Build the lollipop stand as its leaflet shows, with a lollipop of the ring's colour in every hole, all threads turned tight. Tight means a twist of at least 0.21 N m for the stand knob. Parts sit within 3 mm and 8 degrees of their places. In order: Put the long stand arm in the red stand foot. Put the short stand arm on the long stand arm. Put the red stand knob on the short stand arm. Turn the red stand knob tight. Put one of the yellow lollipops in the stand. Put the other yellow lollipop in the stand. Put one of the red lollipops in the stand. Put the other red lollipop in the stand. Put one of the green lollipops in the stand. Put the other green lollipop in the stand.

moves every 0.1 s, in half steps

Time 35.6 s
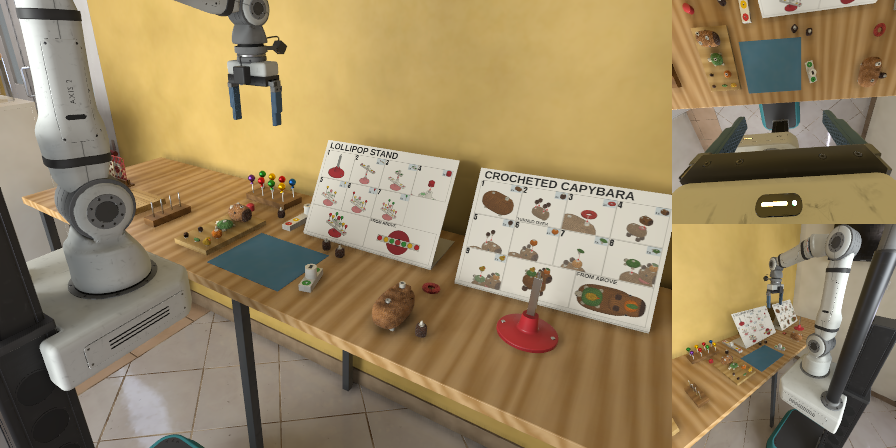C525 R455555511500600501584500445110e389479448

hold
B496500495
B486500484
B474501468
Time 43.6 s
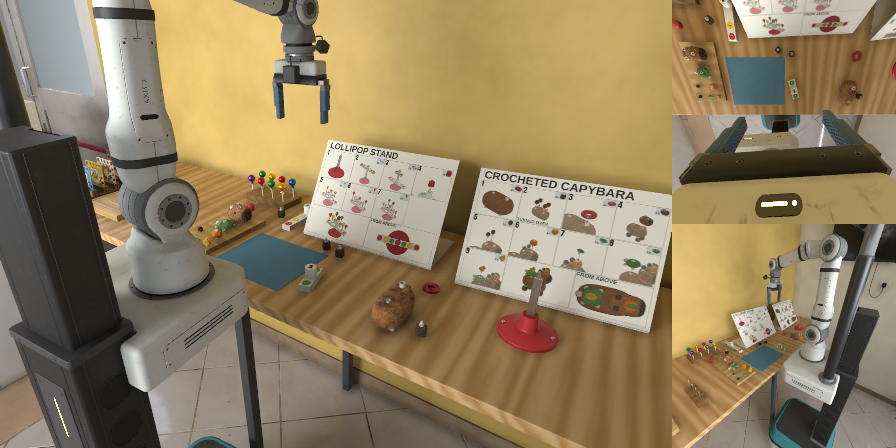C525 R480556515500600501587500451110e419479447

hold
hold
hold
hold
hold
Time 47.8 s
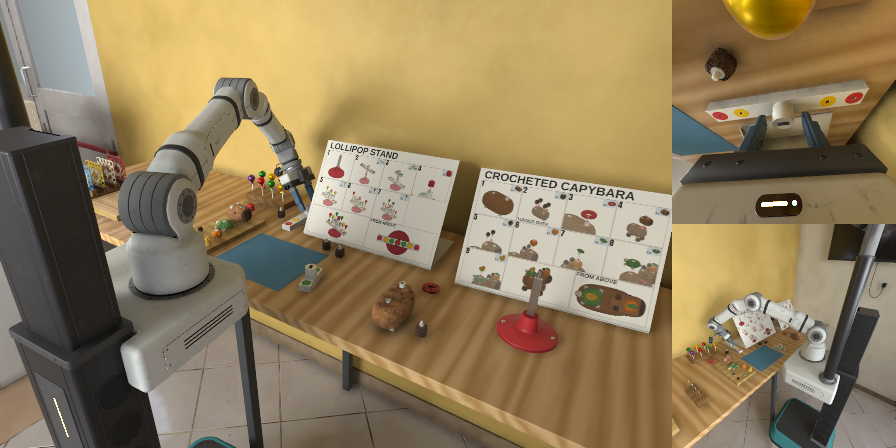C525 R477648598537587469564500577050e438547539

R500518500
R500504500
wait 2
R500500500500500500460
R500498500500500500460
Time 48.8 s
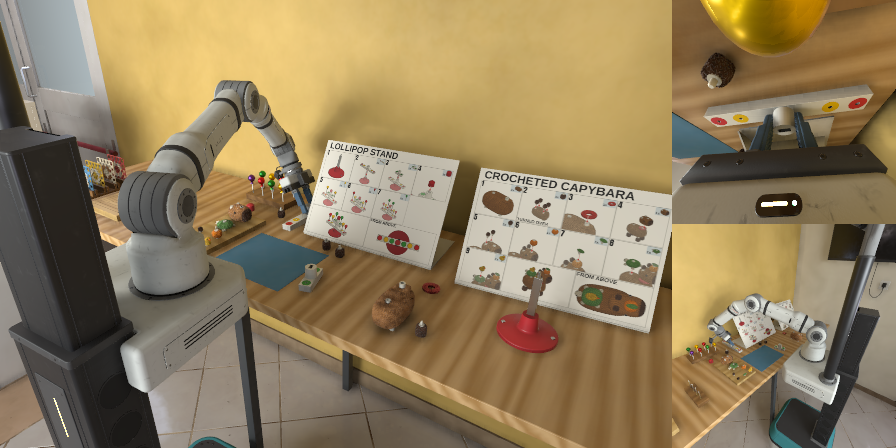C525 R477649599537587469564500577030e439549539

hold
hold
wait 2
R494474497500514500500
R486446494500528500500
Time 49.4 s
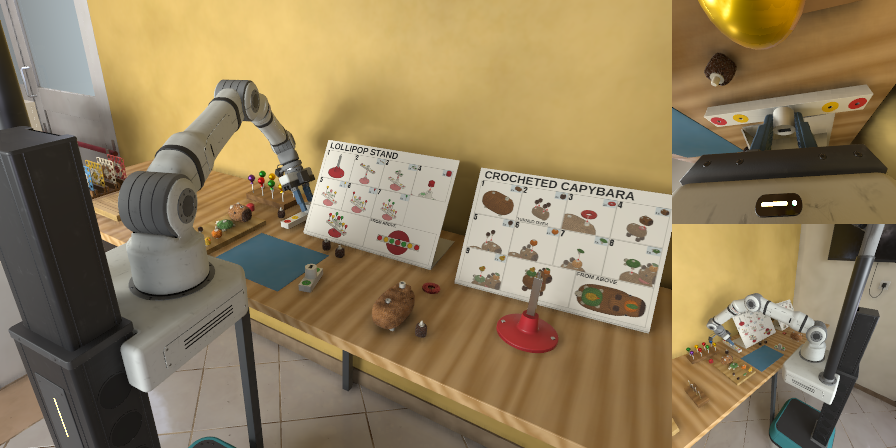C525 R477648598536587467567500574029e439549539

R469424490500540500500
R450414486500548500500
R431416484500554500500
R422422482500556500500
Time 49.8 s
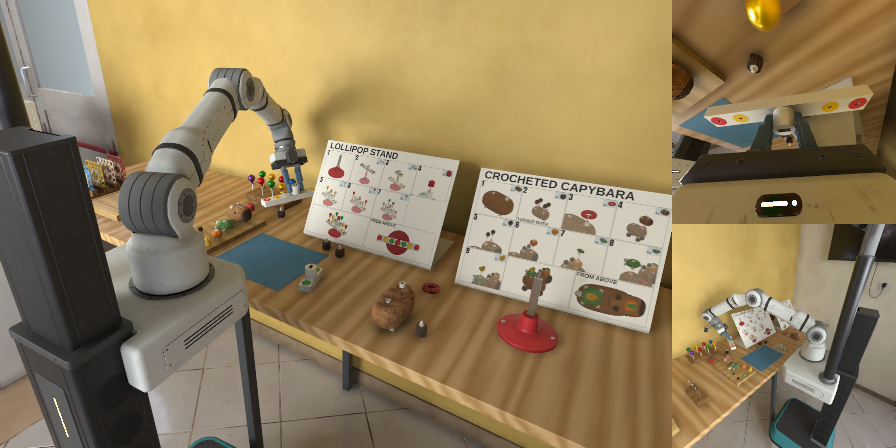C525 R467630596523588458588500547029e437542537

R416424482499554501500
R416424479499554501500
R428424468500556500500
R448426455500556500500
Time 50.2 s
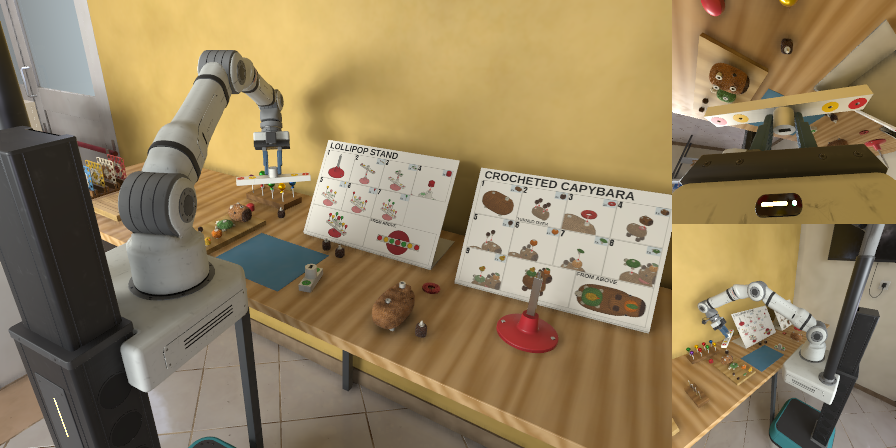C525 R448612590502588452600499503029e433531533

R494444440499556501500
R539466430500556503500
R564482425500556503500
R570486426500554500500
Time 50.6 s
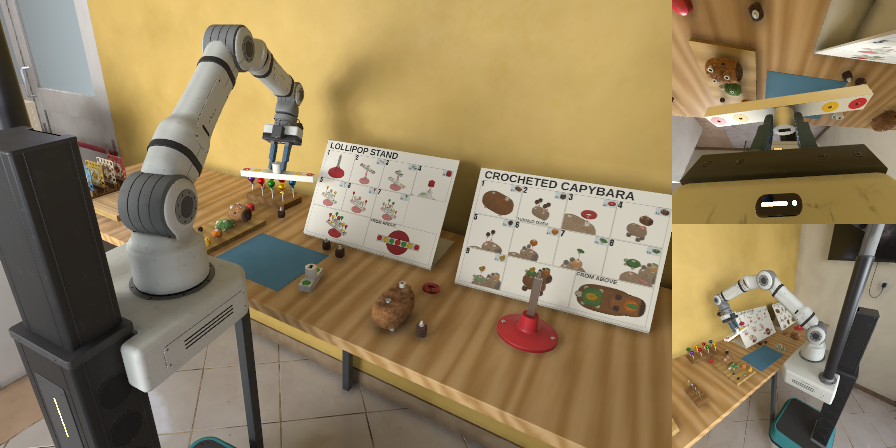C525 R457606575481588456592501462029e441517521

R569488427499554499500
R570490428499554499500
R573490428500554500500
R573488431500554500500
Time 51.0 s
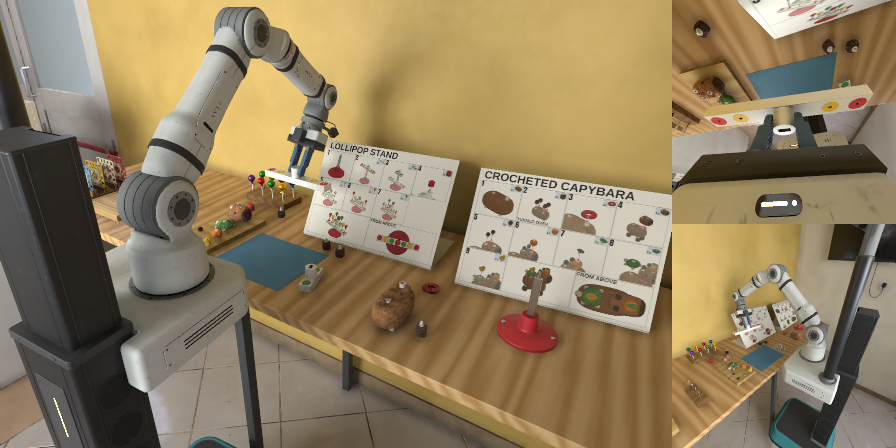C525 R470604561467588466573501431029e452509509

R573488431500554500500
R573488431500554500500
R573490431500554500500
R574490433500554500500
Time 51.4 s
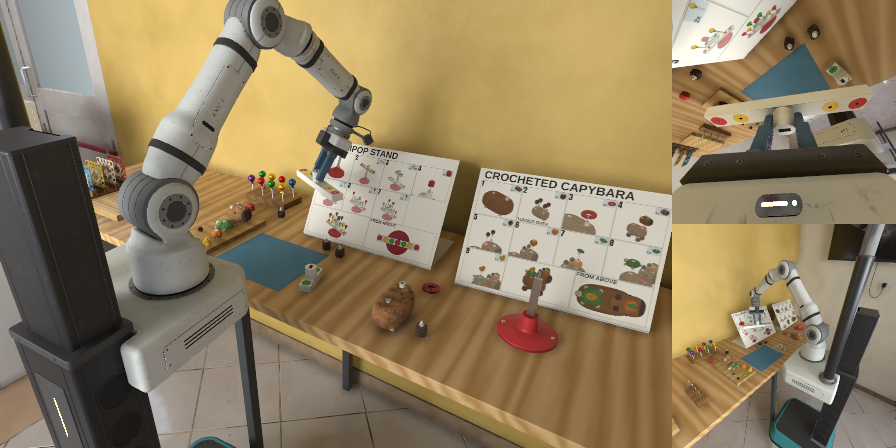C525 R488602544454588485534501406029e461503495

R575488434500554500500
R574488433499552501500
R574490433499552499500
R577492433499554499500
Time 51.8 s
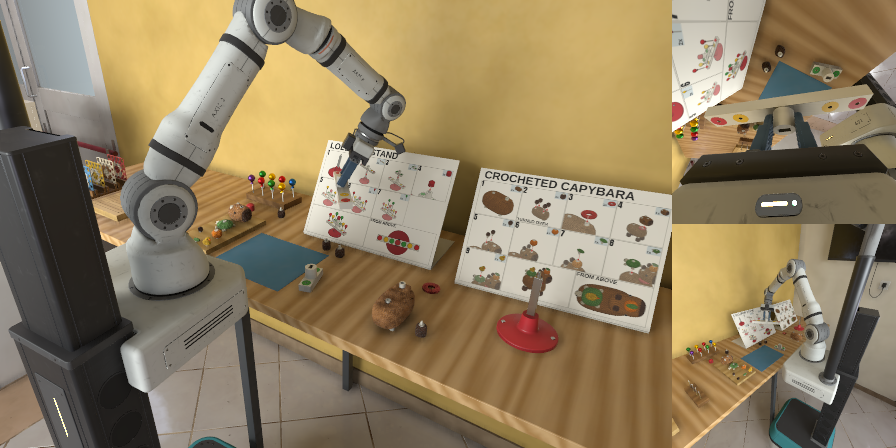C525 R505600530452588504493501400029e467500483

R577492433500554500500
R578494432500554500500
R578498432500554500500
R580500433500554500500
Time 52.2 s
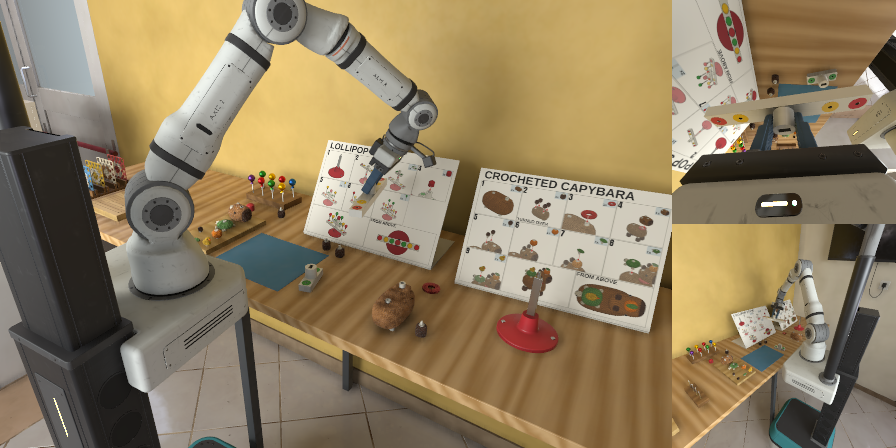C525 R522599515457587524454501411029e473499471

R580502433500554500500
R578504432499554499500
R580504430499554499500
R581504432500554500500
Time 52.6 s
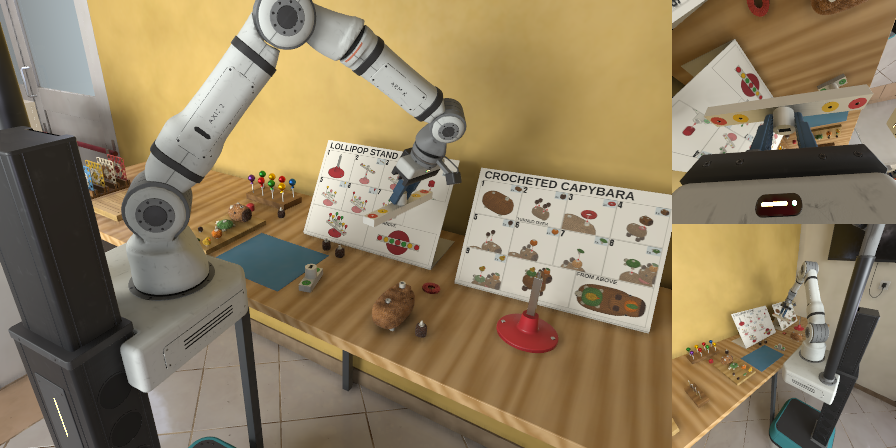C525 R540600499470587539422501438029e478501460

R583504430500554500500
R581504429500554500500
R580502427500554500500
R583502428499554499500
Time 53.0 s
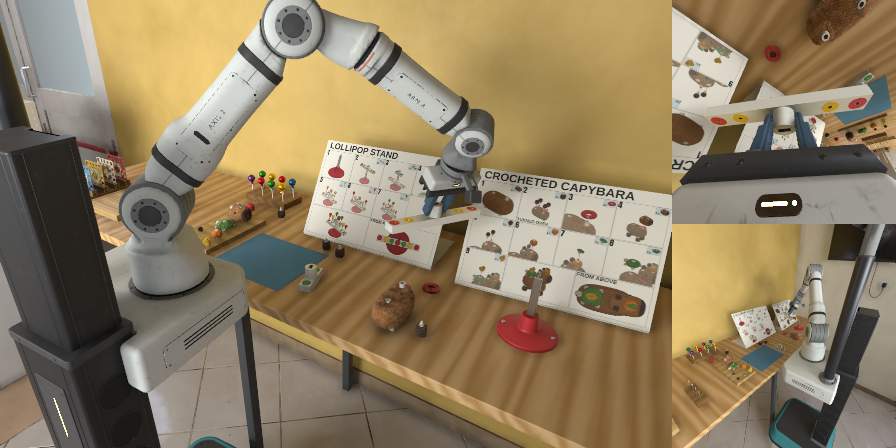C525 R557601483488587548403500474029e483503451

R583500428499554499500
R581498426500554500500
R582498423500554500500
R583498425499554499500
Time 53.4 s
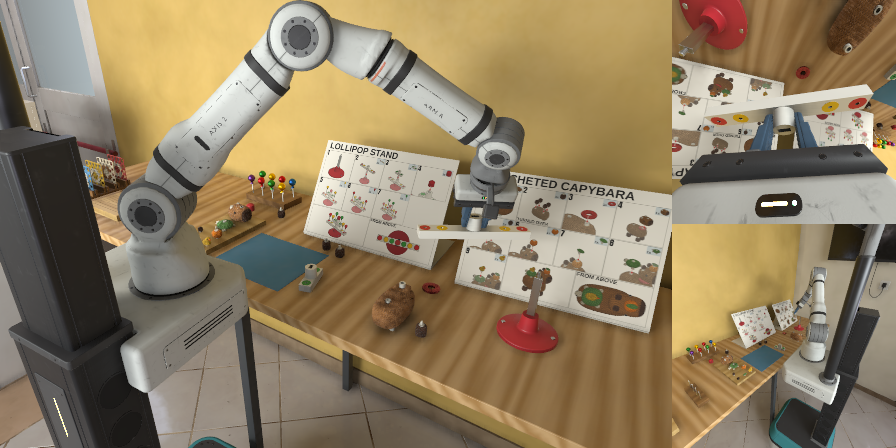C525 R575600467508587549401500515029e488507443

R581498426499554499500
R580498425499554499500
R579498426500552500500
R574500430500548500500
